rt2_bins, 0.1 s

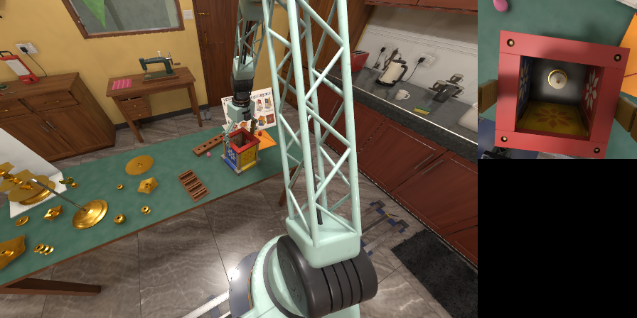R 698 -134 949, 0 0 -100, 23 -97 0, 170. Camera 51 177 1585, 60 -28 -75, -42 -91 0

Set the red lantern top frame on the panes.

0 128 128 128 128 128 128 0
